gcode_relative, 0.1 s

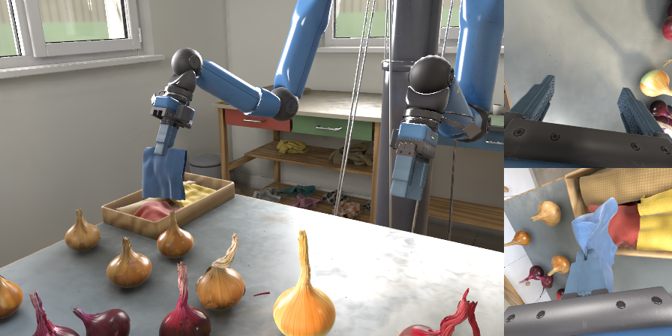R 594 -348 174, 50 3 -87, -87 -2 -50, 3. L 475 195 143, 38 0 -93, 93 0 38, 90. Base. Camera 1262 435 452, -75 -58 -31, -60 80 -3

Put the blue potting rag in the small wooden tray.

T1 G91 G1 X0.3 Y-0.6 Z0.2 A-0.3 B-0.2 C0.1 S3.4
